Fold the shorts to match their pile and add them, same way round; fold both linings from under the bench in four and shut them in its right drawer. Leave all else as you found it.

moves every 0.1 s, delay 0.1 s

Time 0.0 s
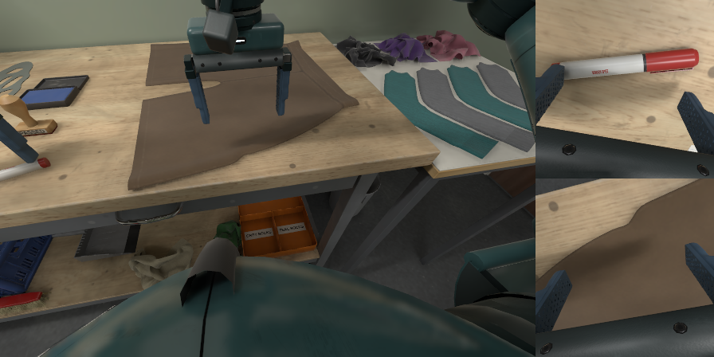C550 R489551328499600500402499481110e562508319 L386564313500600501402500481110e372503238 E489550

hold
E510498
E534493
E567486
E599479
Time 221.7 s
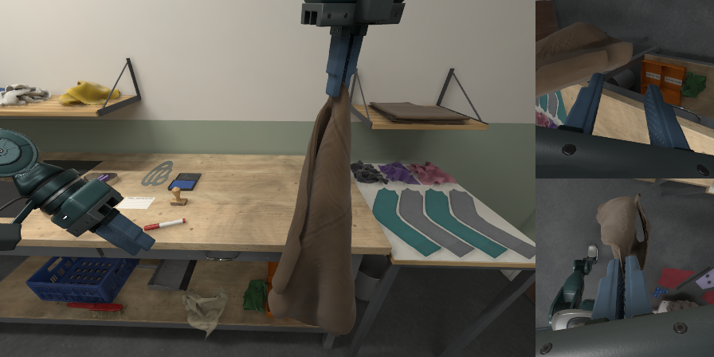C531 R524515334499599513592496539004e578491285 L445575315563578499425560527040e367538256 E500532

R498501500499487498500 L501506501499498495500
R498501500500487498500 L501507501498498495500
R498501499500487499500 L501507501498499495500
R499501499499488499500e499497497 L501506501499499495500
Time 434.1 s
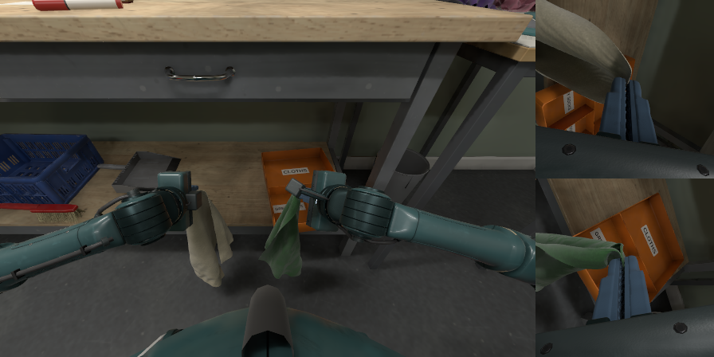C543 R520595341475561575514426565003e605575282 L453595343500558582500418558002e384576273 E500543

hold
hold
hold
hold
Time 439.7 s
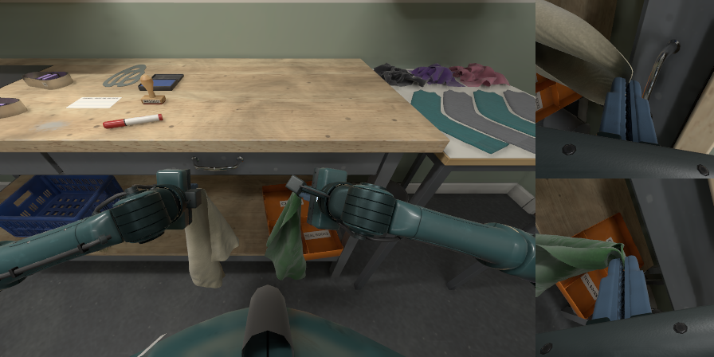C543 R520594341475561575514426565003e605575282 L453594343500557582500418557002e384575273 E500543

R500479500e500480500 L500479500e500480500
R500480500e500480500 L500480500e500480500
R500480500e500480500 L500479500e500480500
R500481500e500481500 L500481500e500481500
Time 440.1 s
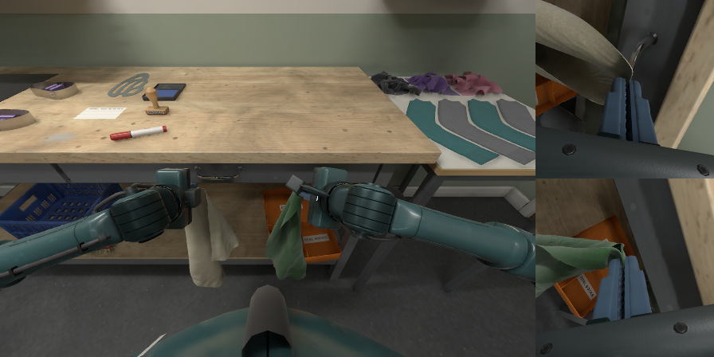C543 R520593341475561575514426566003e605573283 L453594343500558582500418558002e384574273 E500543

R500481500e500481500 L500481500e500481500
R500480500e500481500 L500481500e500481500
R500480500e500481500 L500480500e500481500
R500481500e500481500 L500481500e500481500
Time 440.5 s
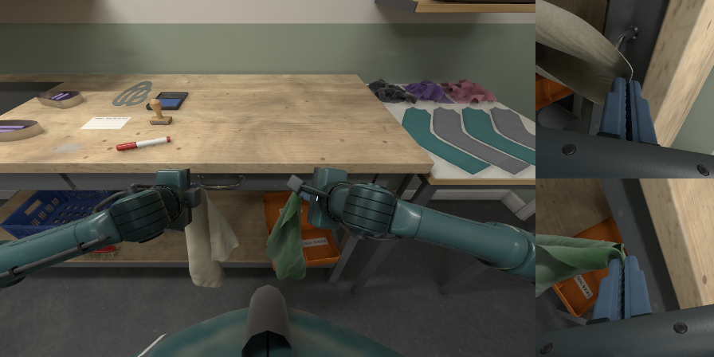C543 R521593341475561575514426565003e605573283 L453593343500558582500418558002e384574273 E500543

R500482500e500482499 L500482500e500481499
R500481500e500481500 L500481500e500480499
R500480500e500480500 L500480500e500480500
R500481500e500480500 L500481500e500481500
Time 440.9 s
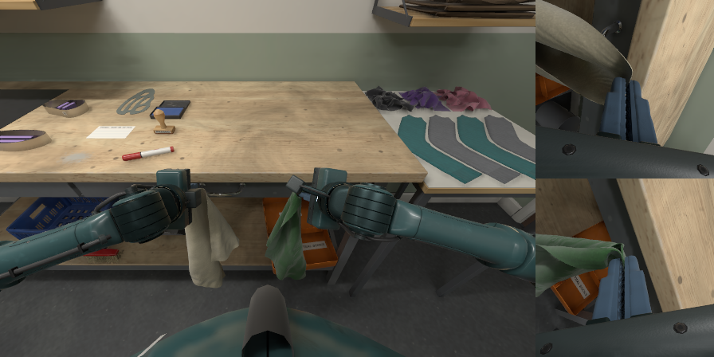C543 R521594341475561575514426565003e605575282 L453594343500557582500418557002e384575273 E500543

R500481500e500480500 L500480500e500481500
R500481500e500481500 L500481500e500481500
R500483500e500482499 L500483500e500482499
R500487500e500484498 L500487500e500483498
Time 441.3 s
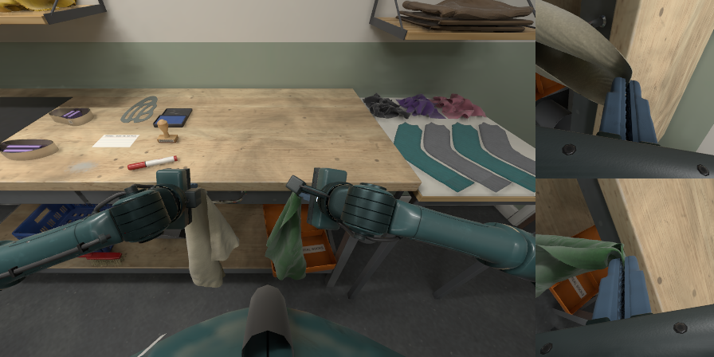C543 R520594341475561575514426565003e605574282 L453594343500558582500418558002e384574273 E500543

R500491500e500488498 L500491500e500487499
R500494500e500493499 L500494500e500493499
hold
hold
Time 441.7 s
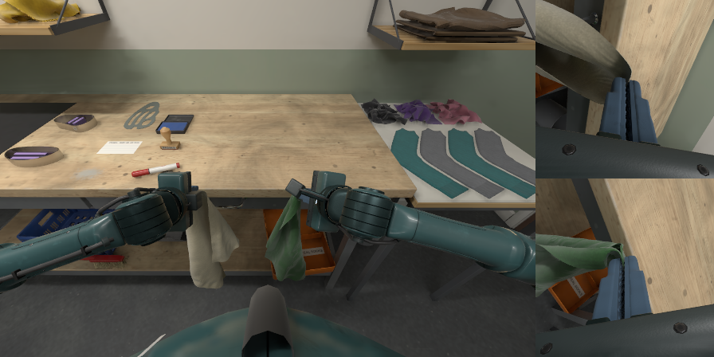C543 R520596341475561575514426565003e605575282 L453596343500558582500418558002e384576273 E500543

hold
hold
hold
R500497500 L500497500
R500491500e500491500 L500491500e500491500
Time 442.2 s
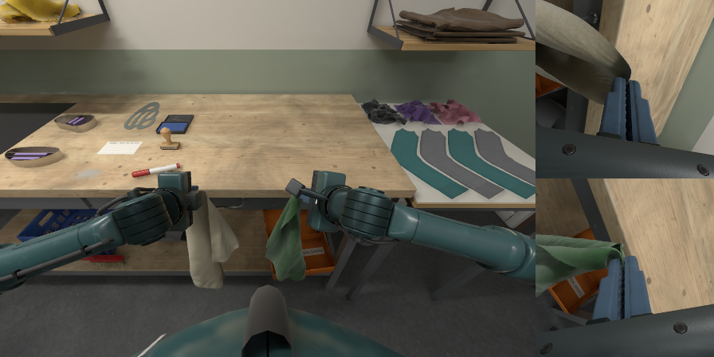C543 R520595341475561575514426566003e605575282 L453595343500558582500418558002e384576273 E500543

R500483500e500482500 L500483500e500482500
R500476499e500477501 L500477499e500477501
R500474499e500478502 L500475499e500478502
R500477500e500480501 L500477500e500480501
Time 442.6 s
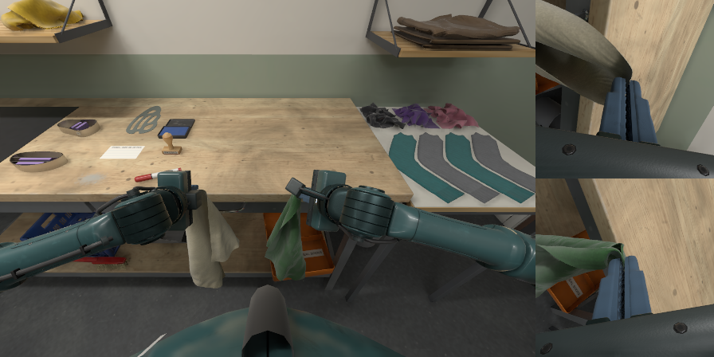C543 R520594341475561575514426565003e605574282 L453594343500557582500418557002e384574273 E500543

R500479500e500481500 L500479501e500481500
R500480500e500480500 L500480500e500480500
R500480500e500480500 L500480500e500480500
R500481500e500481500 L500481500e500480500
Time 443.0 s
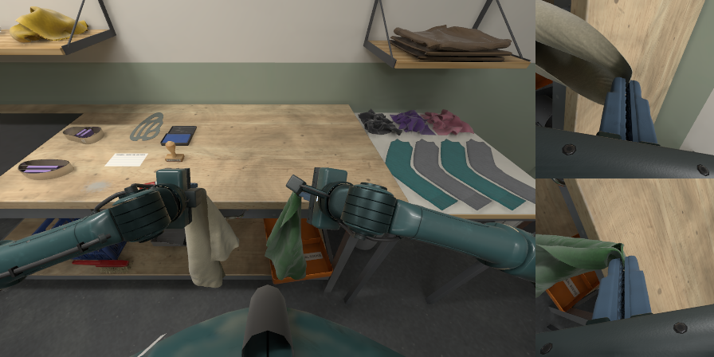C543 R520593341475561575514426565003e605574283 L453593343500558582500418558002e384574273 E500543

R500485500e500482498 L500485500e500482498
R500493500e500488498 L500492500e500488497
hold
hold
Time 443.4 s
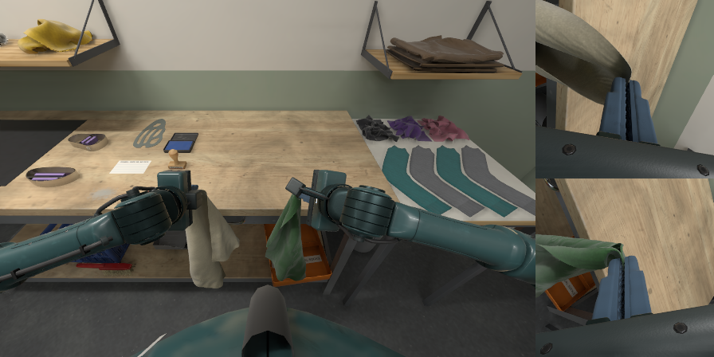C543 R520595341475561575514426565003e605575282 L453595343500558582500418558002e384576273 E500543

hold
R500498500
hold
hold
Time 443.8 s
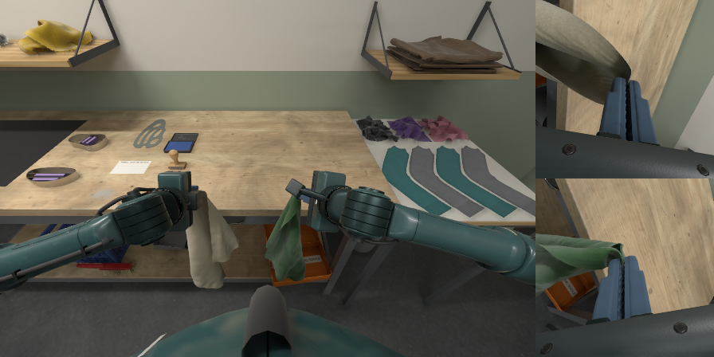C543 R520595341475561575514426566003e605575282 L453595343500558582500418558002e384576273 E500543

hold
R510483502501501499500 L503482500498496495500
R521466503502501498500 L507463500496491490500
R526460504502501497500 L509456499495490489500
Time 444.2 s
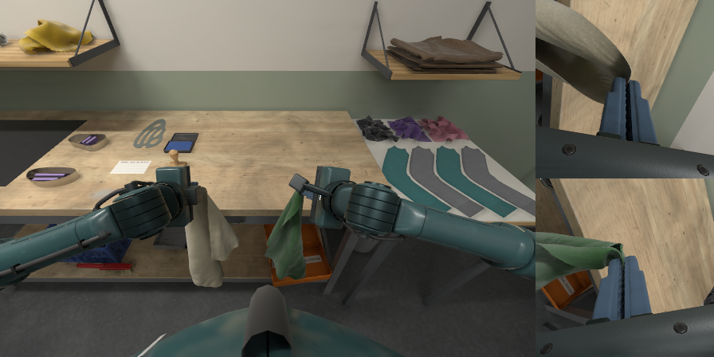C543 R523590341476561576514425565003e607574282 L454590343500559581493419559002e385576274 E500543

R526461504501501497500 L509457499495490489500
R525461504501501497500 L508456499495489489500
R524460504502502497500 L507456500495489489500e523485531
R525460504502502497500 L508457500496490489500e517471529
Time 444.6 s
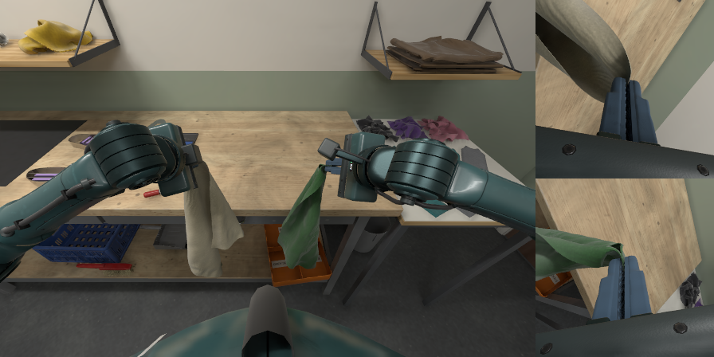C543 R536571343481560578511423562003e615561280 L458569343498566575468428562002e396571290 E500543

R525460504502501497500 L509457500496490488500e510459526
R525461504502501497500 L508457499495489488500e507453522
R525461505502502498500 L508457499495489489500e507451518
R525461504502502498500 L508457500495490489500e507450513
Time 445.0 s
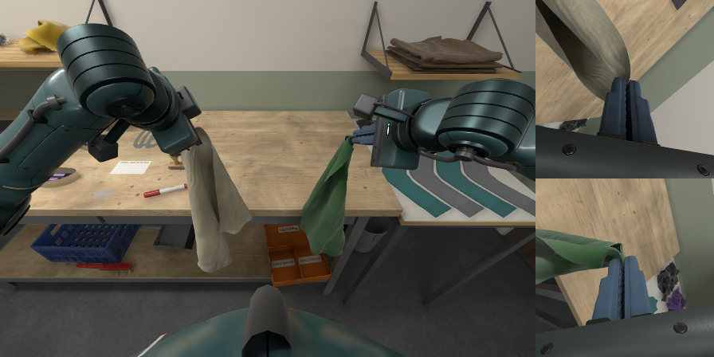C543 R546554344485558580510421560003e620551277 L462550342498571570447440560002e400552300 E500543

R524461504502501497500e505490496 L509457500496490489500e505450508
R519463504503501497500e503484499 L507459499497489489500e505452505
R514466504502502497500 L505461498497487489500e506457501
R512466504502502497500 L503463498497487490500e506459498
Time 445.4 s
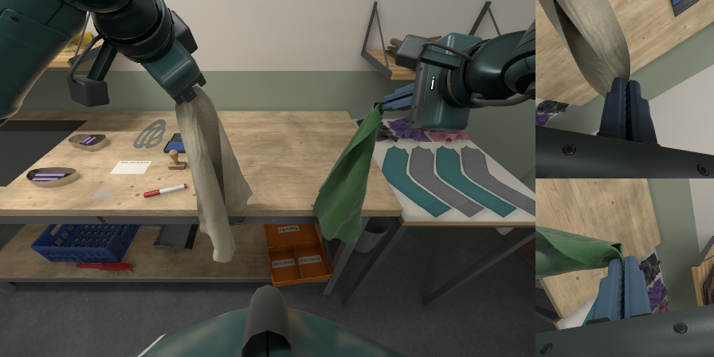C543 R555538346489557582507419558003e621544276 L465532342499576565428454552002e403531302 E500543

R511467504502501497500 L503463499497487490500e506459495
R511468504502501497500 L504464499497487490500e506461493
R511467504502501497500 L504463498497487490500e507461491
R511467504503501498500 L504463499498487490500e508461489
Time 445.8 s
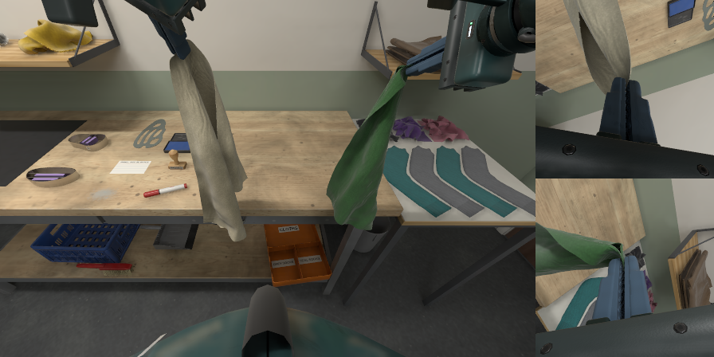C543 R560524347492555583505417556003e619538279 L466516341498579561413468538002e406514299 E500543

R511467504503501498500 L504463499498487490500e509462486
R511467503502502497500 L504464498498487490500e510463485
R511467503502502497500 L504464498497487491500e512465484
R511467504502501497500 L504463499497487490500e514465482
